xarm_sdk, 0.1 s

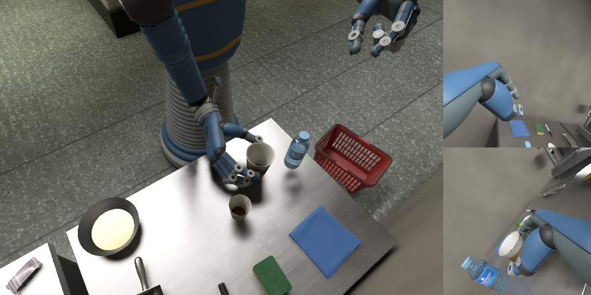R 732 -206 72, 80 54 -26, 56 -83 0, 92, tips 27 16 198, 37 134 200, 7 134 199, -22 134 194. L 750 82 390, 33 -83 -45, -91 -17 -37, 11, tips 27 -49 198, 29 -101 200, 11 -70 120, -19 -64 107. Camera 1017 -562 797, -45 33 -83, 57 82 2
right.set_servo_cartesian([732.1, -206.1, 71.7, 179.8, -74.8, 34.6])
right.set_gripper_position(507)
right.move_thumb(26.8, 16.1, 198.4)
right.move_index(37.2, 133.6, 199.8)
right.move_middle(6.8, 133.7, 199.4)
right.move_ring(-21.7, 134.5, 193.9)
left.set_servo_cartesian([750.4, 82.3, 390.4, -140.2, -54.4, -113.8])
left.set_gripper_position(58)
left.move_thumb(26.6, -49.0, 198.1)
left.move_index(28.7, -100.8, 200.1)
left.move_middle(10.8, -70.2, 119.7)
left.move_ring(-18.7, -64.3, 106.8)

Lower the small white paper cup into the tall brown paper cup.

right.set_servo_cartesian([715.5, -218.1, 73.8, 179.9, -74.8, 34.5])
right.set_gripper_position(580)
right.move_thumb(26.8, 9.1, 198.3)
right.move_index(37.2, 139.9, 199.7)
right.move_middle(6.8, 140.1, 199.4)
right.move_ring(-21.7, 141.3, 193.9)
left.set_servo_cartesian([753.4, 63.0, 388.8, -144.6, -52.2, -113.3])
left.set_gripper_position(60)
left.move_thumb(26.8, -49.2, 198.0)
left.move_index(28.5, -100.9, 200.2)
left.move_middle(10.9, -70.1, 119.8)
left.move_ring(-18.7, -64.3, 107.0)
